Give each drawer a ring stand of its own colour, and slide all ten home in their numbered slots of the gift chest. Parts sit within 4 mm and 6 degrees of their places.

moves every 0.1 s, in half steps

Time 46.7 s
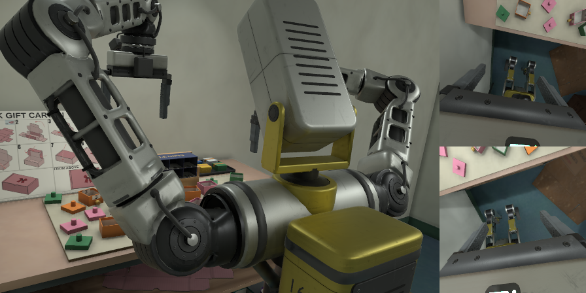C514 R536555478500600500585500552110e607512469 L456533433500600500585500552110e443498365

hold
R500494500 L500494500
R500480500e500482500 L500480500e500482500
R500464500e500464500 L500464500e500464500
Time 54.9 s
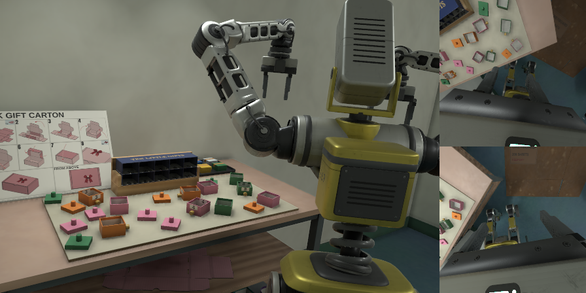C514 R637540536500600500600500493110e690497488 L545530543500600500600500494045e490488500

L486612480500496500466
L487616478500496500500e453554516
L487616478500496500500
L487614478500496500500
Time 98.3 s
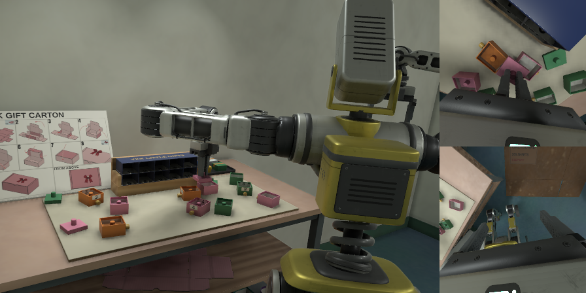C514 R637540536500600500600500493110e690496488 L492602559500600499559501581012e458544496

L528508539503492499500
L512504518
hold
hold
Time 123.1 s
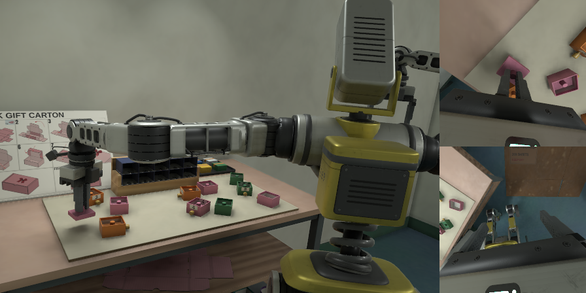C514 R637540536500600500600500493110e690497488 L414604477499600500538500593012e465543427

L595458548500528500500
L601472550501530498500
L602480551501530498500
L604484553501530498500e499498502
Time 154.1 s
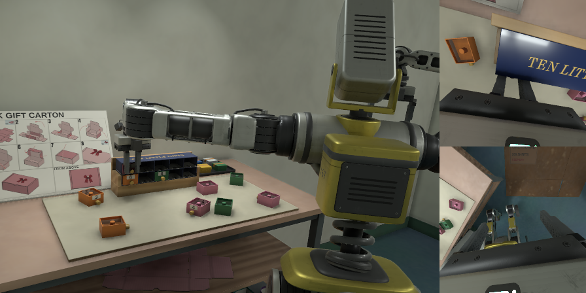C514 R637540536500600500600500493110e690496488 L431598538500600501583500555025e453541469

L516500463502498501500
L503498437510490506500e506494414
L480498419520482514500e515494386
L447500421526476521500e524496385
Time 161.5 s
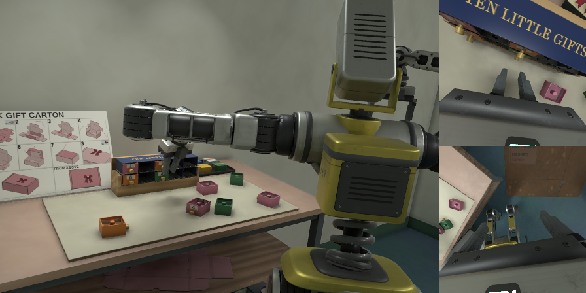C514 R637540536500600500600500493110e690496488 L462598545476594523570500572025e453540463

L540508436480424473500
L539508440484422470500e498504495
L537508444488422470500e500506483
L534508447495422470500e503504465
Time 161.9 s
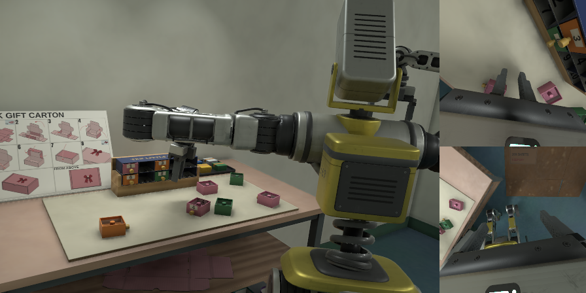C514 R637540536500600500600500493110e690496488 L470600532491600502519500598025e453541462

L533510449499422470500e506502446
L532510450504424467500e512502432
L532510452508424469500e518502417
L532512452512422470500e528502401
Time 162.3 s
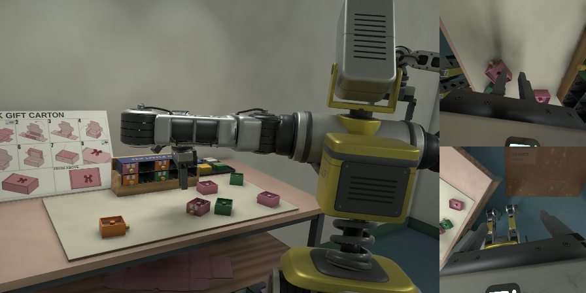C514 R637540536500600500600500493110e690496488 L477602521512599506462500593025e456541447

L530514452515422472500e540504391
Re502502501 L528514455518426477500e554508390
L526516461520434482500e562510396
L520516471516452487500e553508426
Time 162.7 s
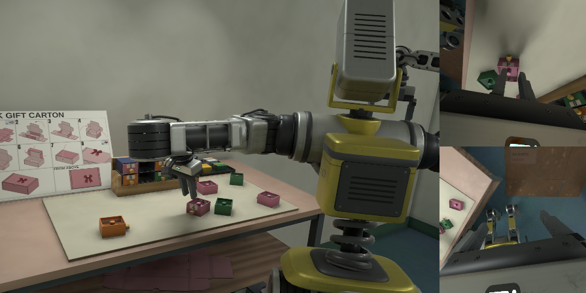C514 R637540536500600500600500493110e690496488 L484605511521594528419500559025e467542425

L511514483510470491500
L503510493505486498500
L501504496
L501500498500500500500
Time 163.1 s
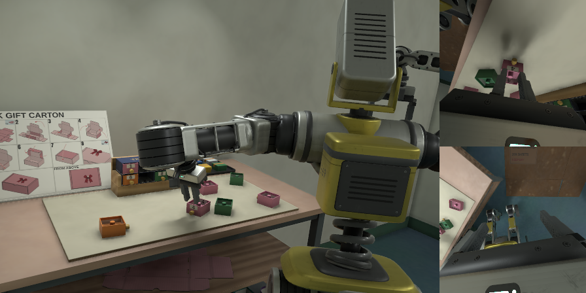C514 R637540536500600500600500493110e691496488 L485607509519591536412500547025e472543418

L500500500
L498502499
L498514499
L498528499
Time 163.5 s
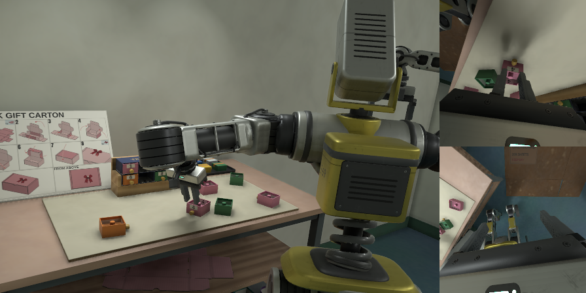C514 R637540536500600500600500493110e691496488 L485608509519591536412500547025e472543418

L500538500e489490513
L500542500e482484519
L500534500e486490518
L498522499
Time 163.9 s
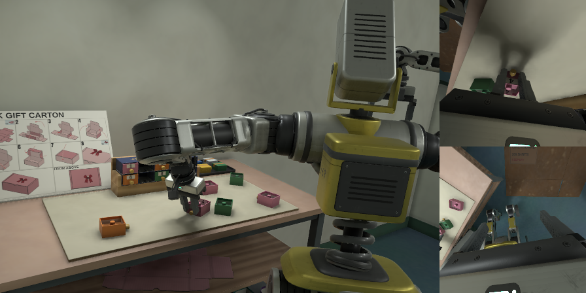C514 R637540536500600500600500493110e690496488 L485617509520591536412500547025e469541422

L498512499
L500506500500500500475
hold
hold
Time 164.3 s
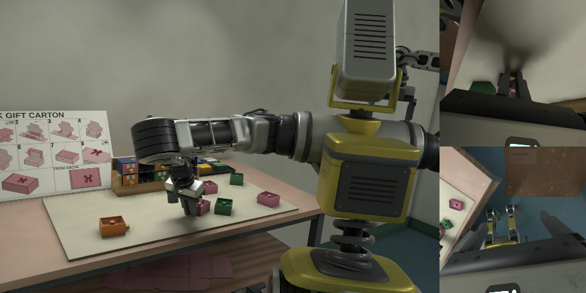C514 R637540536500600500600500493110e690496488 L485618509519591536412500547012e469541422

hold
L500498500
L500482500500498500500
L500464506500492500500
L498452532500472500500
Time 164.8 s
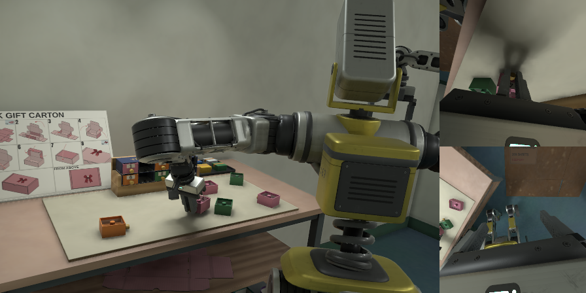C514 R637540536500600500600500493110e690496488 L485614509518591536411500545012e469540421

L494446558498448499500e476516529
L492450574498434499500e460526557
L489458582500428500500e451524586
L487466587502424501500e447514608
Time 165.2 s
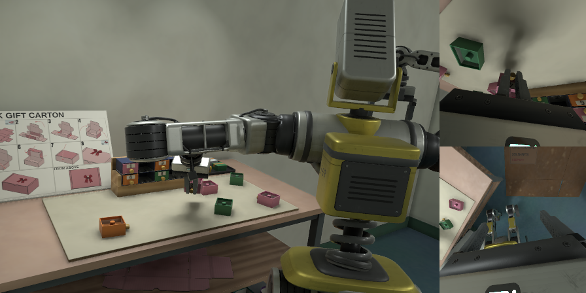C514 R637540536500600500600500493110e690496488 L483604524501592540400501502012e461544433

L484472590502424501500e452504627
L481476587500430500500e464500630
L479480582500438500500
L482486564502458501500
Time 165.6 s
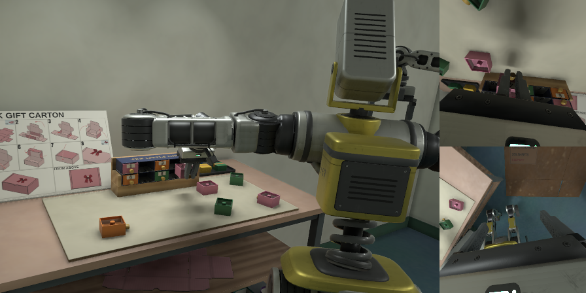C514 R637540536500600500600500493110e691496488 L479599542481592535412500453012e453544461

L486494542502478501500
L492498520
hold
L500500500
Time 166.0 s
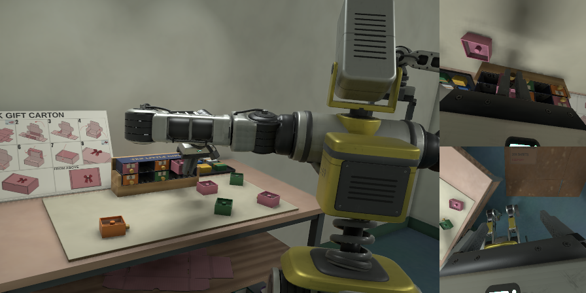C514 R637540536500600500600500493110e691496488 L477598548477591534417500444012e453543468

hold
hold
L499500504
L497500507
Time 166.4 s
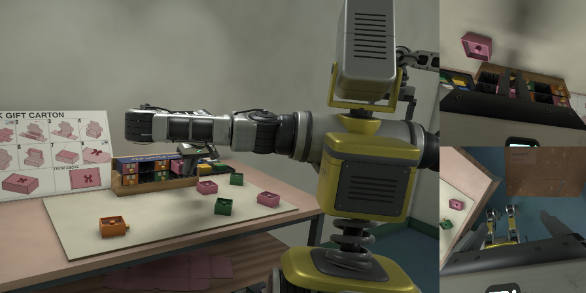C514 R637540536500600500600500493110e691496488 L477598548477591534417500444012e453543467

L494502509
L494500510
L494500510
L494500510
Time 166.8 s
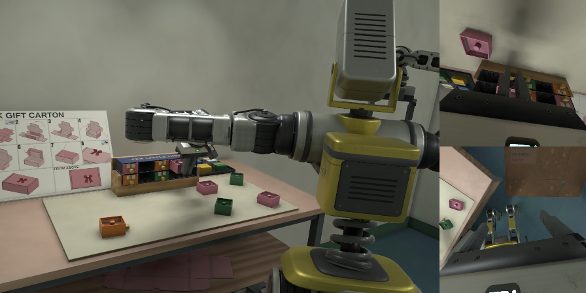C514 R637540536500600500600500493110e691496488 L475598551478591534417500445012e453543469

L495500507
hold
hold
L490500513
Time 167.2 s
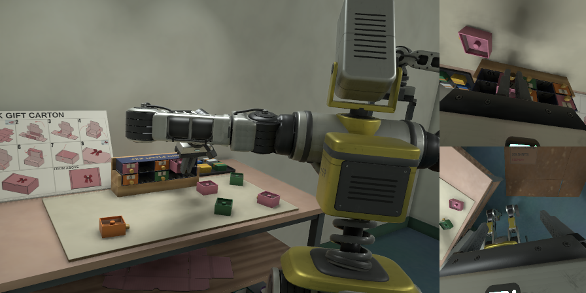C514 R637540536500600500600500493110e691496488 L475598551477591534417500445012e453543469

L480500529
L473500541
L472500543500498500500
L479500532
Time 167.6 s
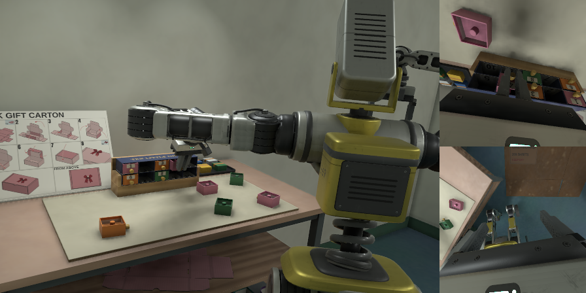C514 R637540536500600500600500493110e691496488 L470598559477591534417500444012e453542475

L486500520
L490500513
L494500510
L496500505
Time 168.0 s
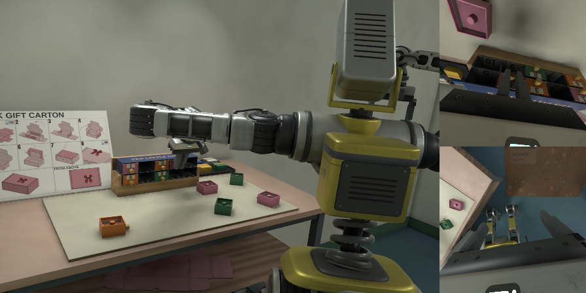C514 R637540536500600500600500493110e691496488 L467598562477592533417500444012e453542477

L497500503500500500513
hold
hold
hold
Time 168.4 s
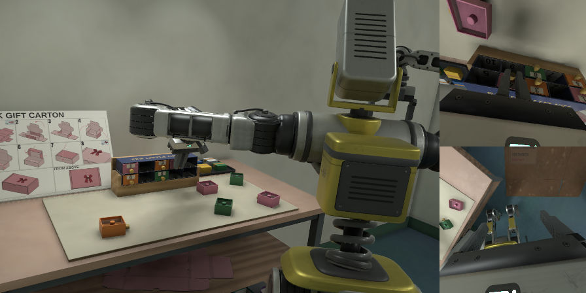C514 R637540536500600500600500493110e691496488 L467598562478592533417500444012e453542477

hold
hold
hold
hold
L513500484500502500500
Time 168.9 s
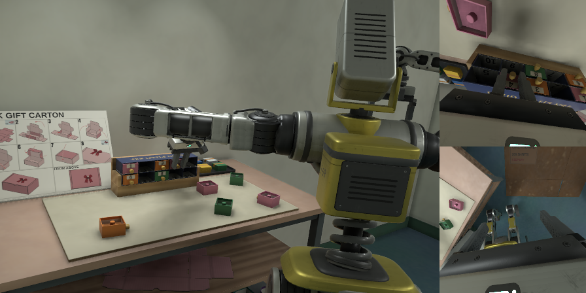C514 R637540536500600500600500493110e691496488 L467598563477591533417500444025e453542477

L529500464496504499500
L553504446484516492500
L576508437470528484500
L589510438459538479500
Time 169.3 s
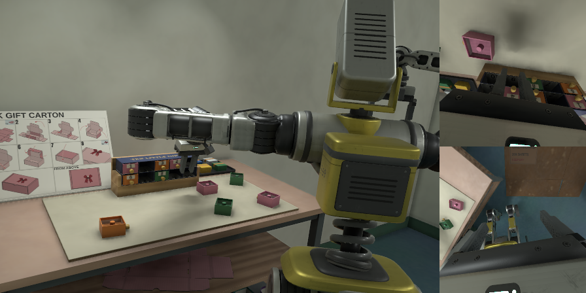C514 R637540536500600500600500493110e691496488 L478599553486596525411499454025e453542474

L592512440452544479500
L595516445446546483500
L594518447444548489500
L593520450443548493500
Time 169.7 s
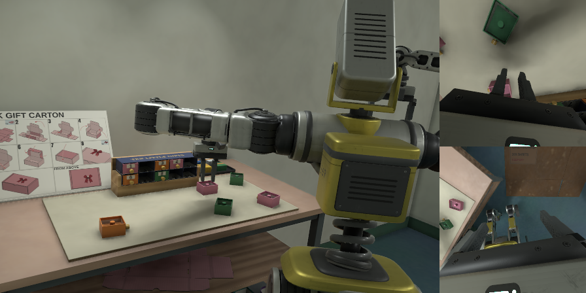C514 R637540536500600500600500493110e690496488 L498602540501599489401499486025e456541488

Re500502500 L582522455448544497500e542494607
L559524470461532500500
L534520483476518501500
L516512491489508500500
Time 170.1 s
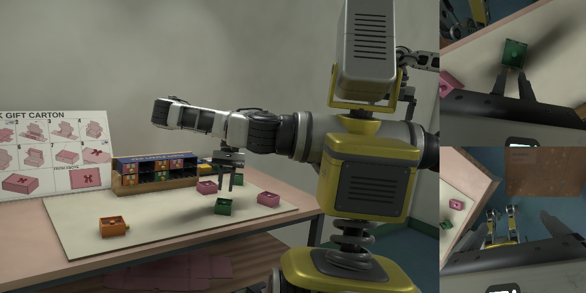C514 R637540536500600500600500493110e690496488 L511607533495592460401500511025e463541506

hold
hold
hold
L499514502
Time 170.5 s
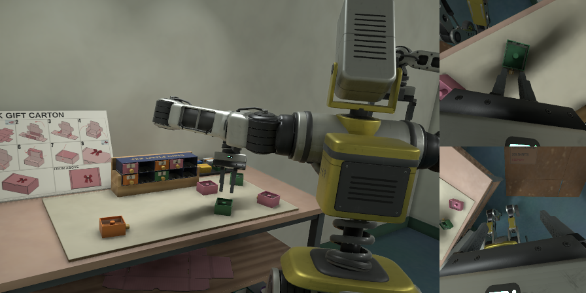C514 R637540536500600500600500493110e690496488 L512607533495591460401500512025e464541507

L499528502
L500540500
L500542500
L499534502
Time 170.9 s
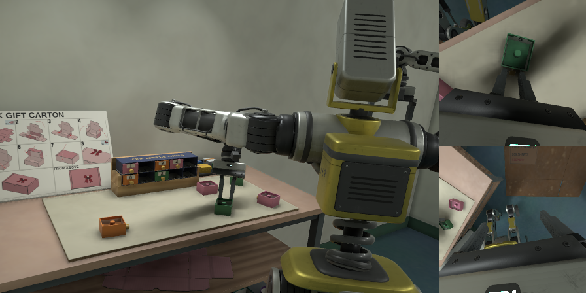C514 R637540536500600500600500493110e690496488 L512616533495591459401500512025e465543508

L499522502
L500512500
L500508500500500500475
L500504500
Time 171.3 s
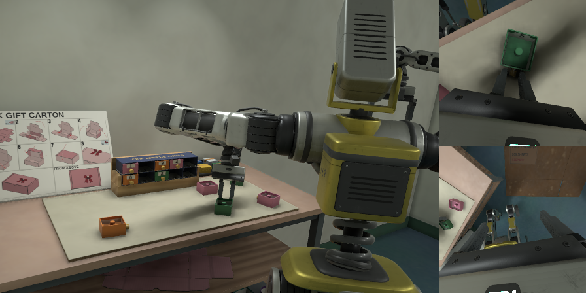C514 R637540536500600500600500493110e690496488 L512618533495591459401500512013e465544509

hold
hold
L500496500
L497480501500504500500
L497464503500516500500
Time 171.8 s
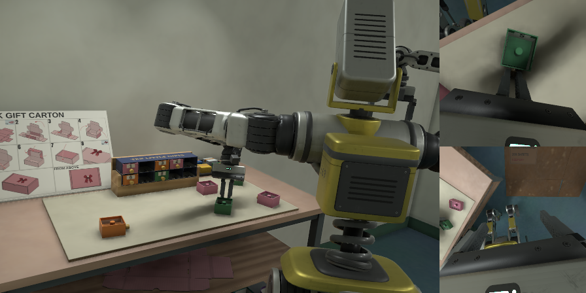C514 R637540536500600500600500493110e690496488 L512617533495591460401500513012e465544508

L490458509500544500500
L483462517500570500500
L477468521500584500500e512482513
L476474523500588500500e510482513
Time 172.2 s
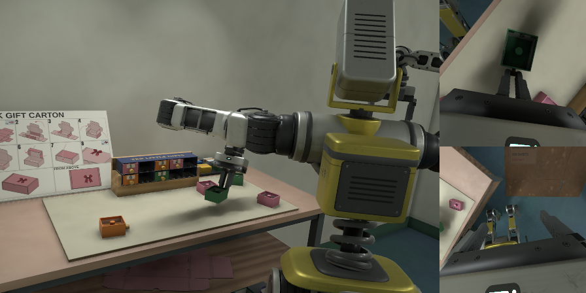C514 R637540536500600500600500493110e690496488 L508609537478592466417500555012e466541511

L476478523500590500500e503488503
L474480522500590500500e497488492
L473482524499588502500
L475482525499588502500
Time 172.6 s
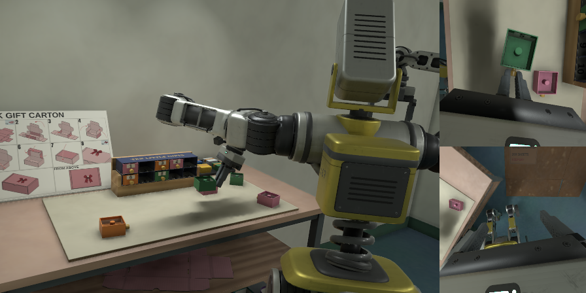C514 R637540536500600500600500493110e690496488 L503604542461591488469500595012e466538509

L473482526498588499500
L473484526498588499500
L472486528500588500500
L471486530500588500500
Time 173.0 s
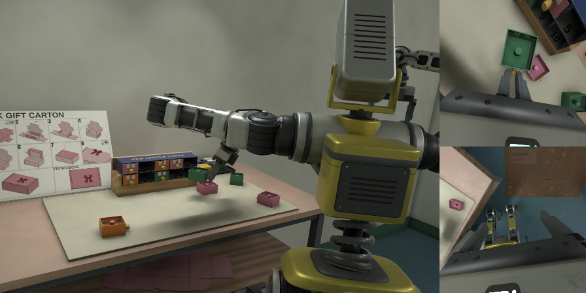C514 R637540536500600500600500493110e690496488 L497601547462591514534500594012e460538499

L470486533500586500500
L469488535500580500500
L472490534501560503500
L478494528501536503500
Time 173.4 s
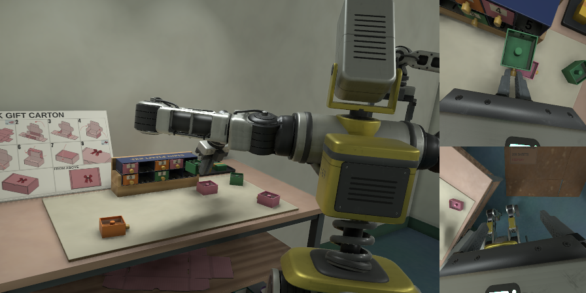C514 R637540536500600500600500493110e690496488 L490598554475591532578500562012e455541485

L490498515500516500500
L496500505
hold
hold
L500500500
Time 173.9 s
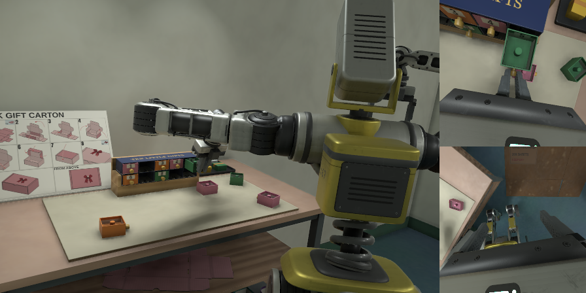C514 R637540536500600500600500493110e690496488 L489598557477591534583500556012e455541483

L499500504
L497500507498502499500
L494500509
L494500510
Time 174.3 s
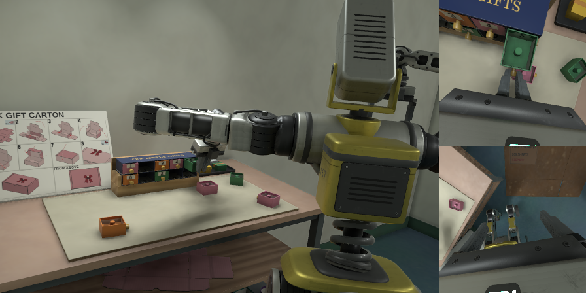C514 R637540536500600500600500493110e690496488 L488598558478592533583500556012e455541484

L494500510
L494500510
L495500507
hold
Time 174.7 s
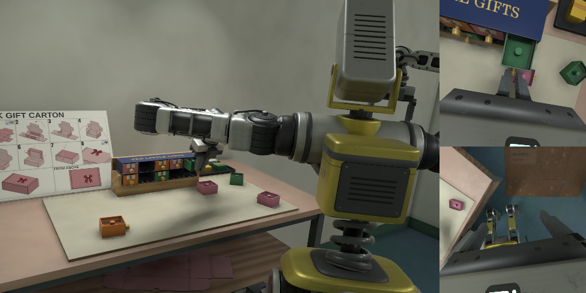C514 R637540536500600500600500493110e690496488 L487598560478592533583500556012e455541485

hold
L490500513
L480500529
L474500539
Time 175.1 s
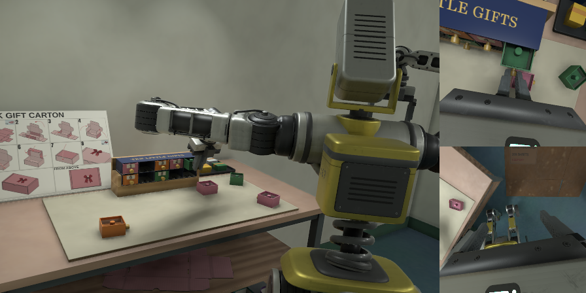C514 R637540536500600500600500493110e690496488 L484598564478592533583500556012e455540486

L473500541e509488521
L478500534
L485500522
L490502513
